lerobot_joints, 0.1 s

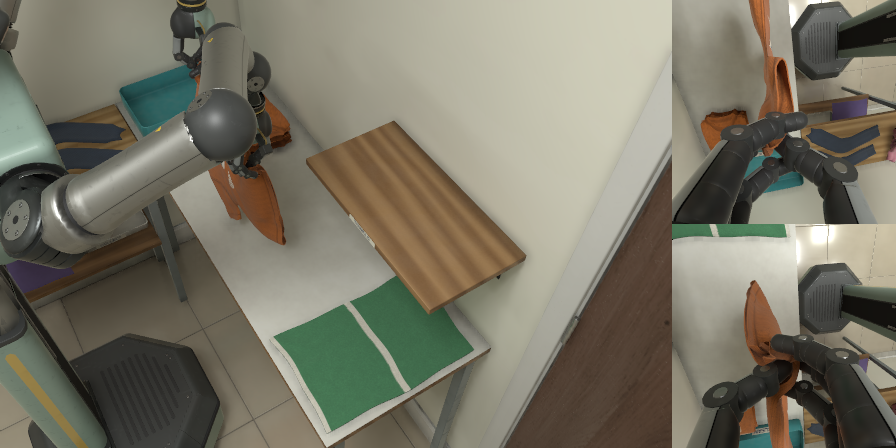R joints 127 25 -116 108 -72 36 -11, 468 -117 1133, -12 0 -99, -99 0 12, 0, tips 0 -1 140, 23 -2 142, 0 15 148, -23 -2 141. L joints 140 24 -122 103 -74 49 150, 475 137 1216, -13 -2 -99, -97 20 13, 0, tips 0 -2 142, 23 11 140, 0 -16 150, -23 9 141. Torso joints 798. Base. Camera 120 -1015 2130, 33 53 -78, 85 -52 1
{"right_j1.pos": 127.2, "right_j2.pos": 24.8, "right_j3.pos": -116.4, "right_j4.pos": 107.9, "right_j5.pos": -72.3, "right_j6.pos": 35.8, "right_j7.pos": -10.6, "right_grip.pos": 0, "right_thumb_x.pos": 0.0, "right_thumb_y.pos": -1.2, "right_thumb_z.pos": 140.2, "right_index_x.pos": 23.0, "right_index_y.pos": -2.0, "right_index_z.pos": 142.1, "right_middle_x.pos": 0.0, "right_middle_y.pos": 15.2, "right_middle_z.pos": 148.1, "right_ring_x.pos": -23.0, "right_ring_y.pos": -2.4, "right_ring_z.pos": 141.4, "left_j1.pos": 139.6, "left_j2.pos": 24.1, "left_j3.pos": -122.1, "left_j4.pos": 102.9, "left_j5.pos": -73.5, "left_j6.pos": 48.6, "left_j7.pos": 150.1, "left_grip.pos": 0, "left_thumb_x.pos": 0.0, "left_thumb_y.pos": -2.4, "left_thumb_z.pos": 141.5, "left_index_x.pos": 23.0, "left_index_y.pos": 10.7, "left_index_z.pos": 140.1, "left_middle_x.pos": 0.0, "left_middle_y.pos": -15.9, "left_middle_z.pos": 149.9, "left_ring_x.pos": -23.0, "left_ring_y.pos": 9.1, "left_ring_z.pos": 140.6, "t1.pos": 798.1, "forward.pos": 0.0, "left.pos": 0.0, "turn_left.pos": 0.0}

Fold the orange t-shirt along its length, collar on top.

{"right_j1.pos": 128.9, "right_j2.pos": 24.1, "right_j3.pos": -117.6, "right_j4.pos": 107.6, "right_j5.pos": -71.5, "right_j6.pos": 37.8, "right_j7.pos": -10.7, "right_grip.pos": 0, "right_thumb_x.pos": 0.0, "right_thumb_y.pos": 12.6, "right_thumb_z.pos": 131.5, "right_index_x.pos": 23.0, "right_index_y.pos": -4.1, "right_index_z.pos": 141.0, "right_middle_x.pos": 0.0, "right_middle_y.pos": -5.7, "right_middle_z.pos": 139.8, "right_ring_x.pos": -23.0, "right_ring_y.pos": -3.6, "right_ring_z.pos": 140.8, "left_j1.pos": 140.4, "left_j2.pos": 24.0, "left_j3.pos": -122.0, "left_j4.pos": 102.7, "left_j5.pos": -74.2, "left_j6.pos": 49.6, "left_j7.pos": 149.6, "left_grip.pos": 0, "left_thumb_x.pos": 0.0, "left_thumb_y.pos": -19.0, "left_thumb_z.pos": 130.2, "left_index_x.pos": 23.0, "left_index_y.pos": 11.5, "left_index_z.pos": 139.3, "left_middle_x.pos": 0.0, "left_middle_y.pos": 9.5, "left_middle_z.pos": 139.3, "left_ring_x.pos": -23.0, "left_ring_y.pos": 9.2, "left_ring_z.pos": 140.6, "t1.pos": 798.7, "forward.pos": 0.0, "left.pos": 0.0, "turn_left.pos": 0.0}
